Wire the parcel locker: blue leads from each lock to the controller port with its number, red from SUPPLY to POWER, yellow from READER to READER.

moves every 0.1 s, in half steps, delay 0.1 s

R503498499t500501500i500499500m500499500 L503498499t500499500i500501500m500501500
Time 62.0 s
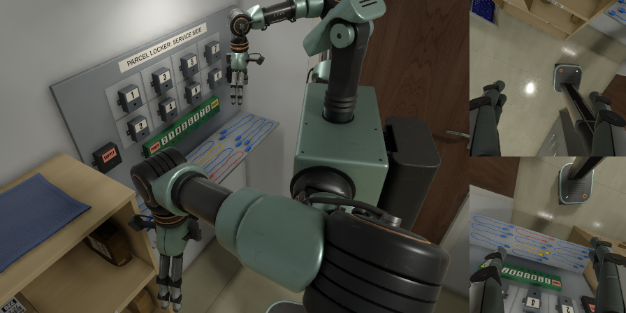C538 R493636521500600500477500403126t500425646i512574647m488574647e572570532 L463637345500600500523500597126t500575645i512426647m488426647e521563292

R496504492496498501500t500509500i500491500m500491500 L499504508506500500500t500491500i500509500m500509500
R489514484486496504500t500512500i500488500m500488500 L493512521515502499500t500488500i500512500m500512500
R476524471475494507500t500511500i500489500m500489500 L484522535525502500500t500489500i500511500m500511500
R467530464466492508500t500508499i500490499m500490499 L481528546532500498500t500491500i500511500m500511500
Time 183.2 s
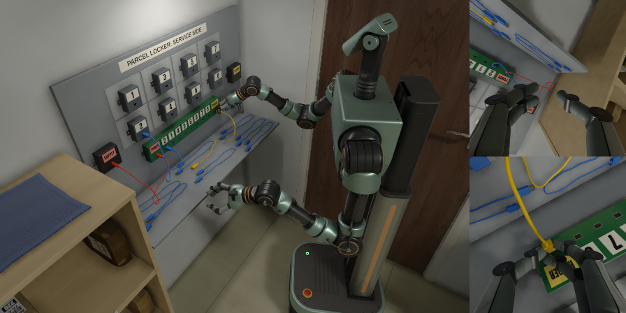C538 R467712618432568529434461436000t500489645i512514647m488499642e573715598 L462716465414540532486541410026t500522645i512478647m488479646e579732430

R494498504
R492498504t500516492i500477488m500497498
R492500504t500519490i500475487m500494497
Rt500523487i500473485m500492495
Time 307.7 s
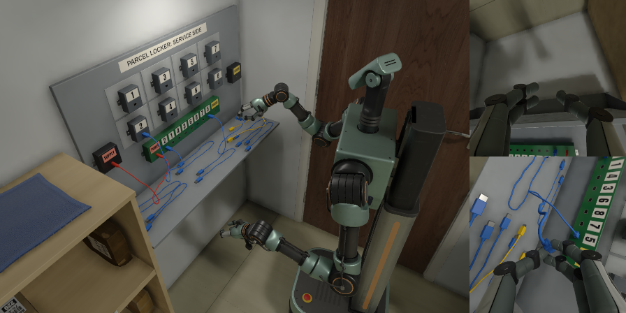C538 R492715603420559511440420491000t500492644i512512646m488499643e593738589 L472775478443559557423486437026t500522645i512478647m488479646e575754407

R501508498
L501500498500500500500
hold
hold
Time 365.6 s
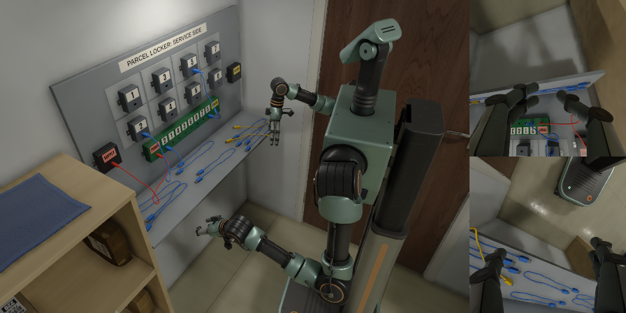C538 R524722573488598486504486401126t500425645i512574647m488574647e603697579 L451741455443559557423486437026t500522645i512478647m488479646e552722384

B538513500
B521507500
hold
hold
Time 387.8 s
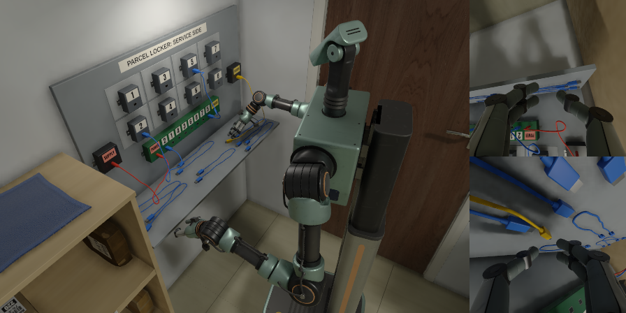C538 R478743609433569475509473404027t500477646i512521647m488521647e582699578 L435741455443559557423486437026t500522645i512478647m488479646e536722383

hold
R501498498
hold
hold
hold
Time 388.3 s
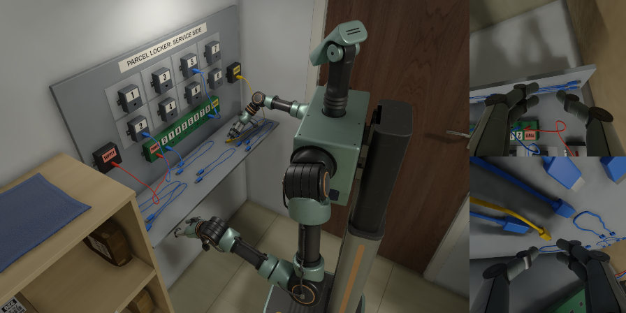C538 R477744608433569475509473404027t500477646i512521647m488521647e581700577 L435741455443559557423486437026t500522645i512478647m488479646e536722383

R495512496506488489500
R489524496508480482500t500501500i500498500m500499500
R487528494507484485500t500502500
R495526496t500504500i500496500m500496500
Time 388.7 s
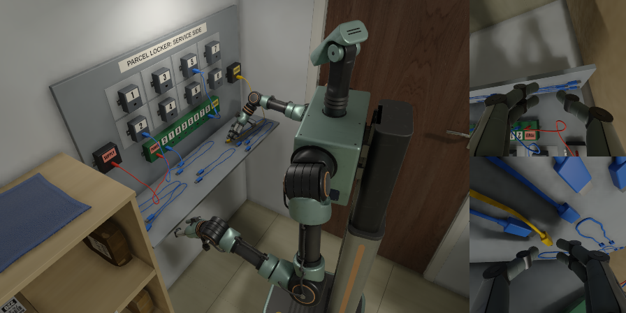C538 R475747608441575471515475404026t500478646i512521647m488521647e574701576 L435741455443559557423486437026t500522645i512478647m488479646e536722383

R503518497t500505499i500496499m500496499
R504506499t500515494i500487495m500487496
R503502499t500505498i500495498m500496498
Rt500512496i500490497m500491497
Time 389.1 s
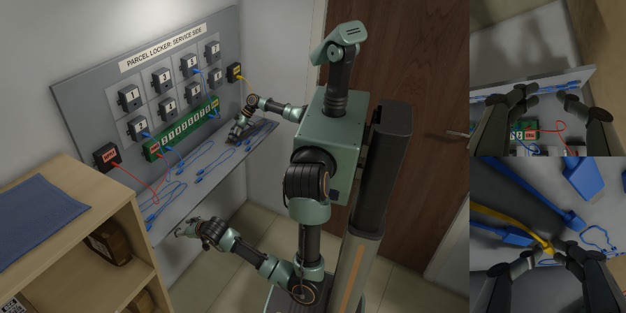C538 R475751608442576471516476404010t500487643i512513645m488514645e572702575 L435741455443559557423486437026t500522645i512478647m488479646e536722383

Rt500493503i500505502m500505502
Rt500498502i500501501m500501501
Rt500509496i500492497m500491497
Rt500525486i500480491m500479491
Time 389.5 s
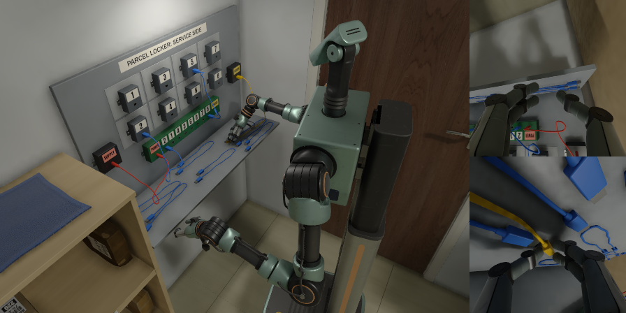C538 R475751608442576471516476404012t500486644i512514646m488515646e571702575 L435741455443559557423486437026t500522645i512478647m488479646e536722383

Rt500528483i500477489m500477489
R503496499t500519490i500482492m500483493
R503488499t500516493
R501476496i500479490m500483492
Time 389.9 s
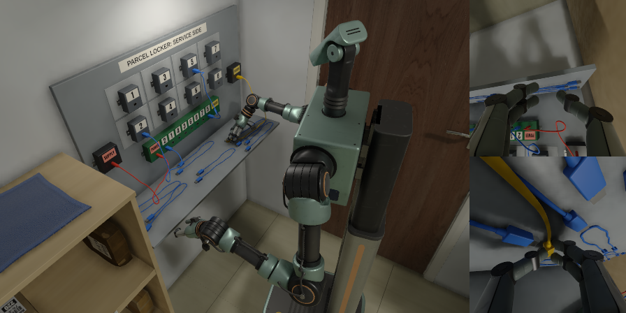C538 R475751608442576472516476404003t500492641i512513646m488511645e571702575 L435741455443559557423486437026t500522645i512478647m488479646e536722383

R504466495t500516492m500482491
R506464494
R506474496t500518490i500478489
R503488497i500477489m500481490
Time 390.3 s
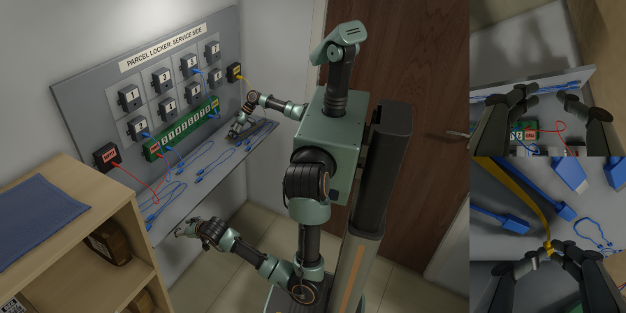C538 R476745607442576472516476404003t500492642i512513646m488511646e574701576 L435741455443559557423486437026t500522645i512478647m488479646e536722383

R503496497500498500500i500477488
R501498498t500519489i500476488m500480489
R501498498t500520489i500476487
Ri500475487m500479489
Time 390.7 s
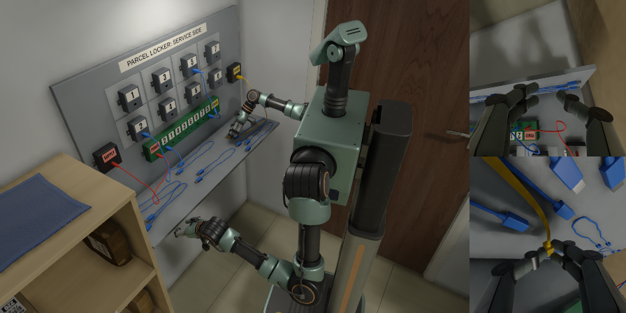C538 R476744607442576471516476404003t500492642i512512646m488511646e574700577 L435741455443559557423486437026t500522645i512478647m488479646e536722383

Rt500521488i500475486m500478488
R505498497i500474486 L505500497
R518496489499502508500t500522487i500473485m500477487 L520508490496500499500
R534494473496502518500 L538520479490500499500
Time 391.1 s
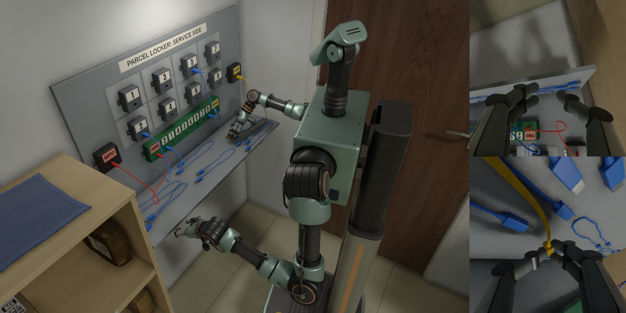C538 R476744607442576471517476404003t500492642i512512646m488511646e574700577 L435741455443559557423486437026t500522645i512478647m488479646e537722383

R546492450489502526500t500523486i500472484m500476486 L556530470485496495500
R548490429484504529500 L567538463482494490500
R543490419477506526500 L570542460481494487500
R534490416472508522500 L571542458480496485500
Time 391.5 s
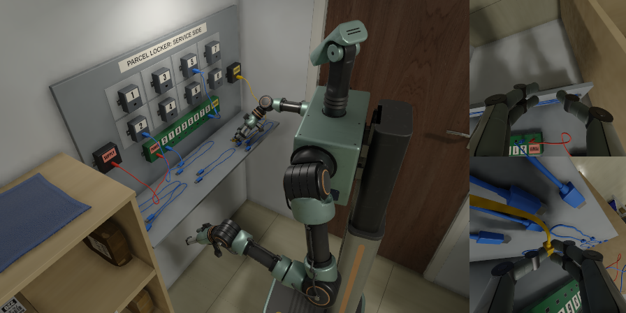C538 R485743596429562468518472406002t500492642i512512646m488511646e594697577 L447748448445568548424483437026t500522645i512478647m488479646e546720381

R529490419469510519500 L571542458478496482500
R525490424466510514500 L570536460478496484500
R522488432465512510500 L559528469482496490500
R521488435464512507500 L545522477485498493500
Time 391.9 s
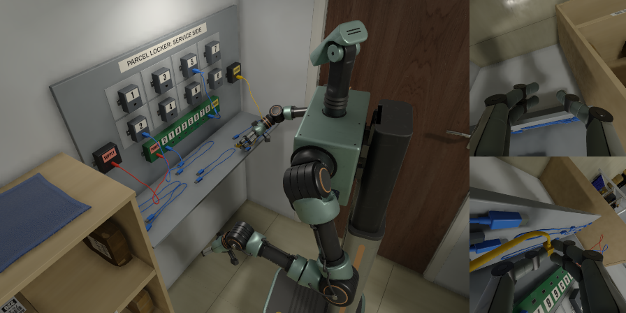C538 R490740580419545462516454413002t500492642i512512646m488511646e608692576 L461757439451580535424481438026t500522645i512478647m488479646e558717380

R517488442464512507500 L523512487
R513488447467514506500 L508504494
R510486451465514505500t500526483i500473486
R509484453465514505500
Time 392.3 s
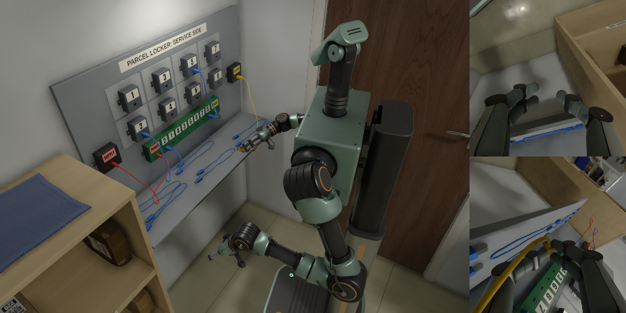C538 R493738569414532461510434425002t500492642i512512646m488511646e615691573 L466759437452582532424480438026t500522645i512478647m488479646e564715382

R507482458465512505500
R507482460465512505500
R501480465465512505500
R497476465464512507500
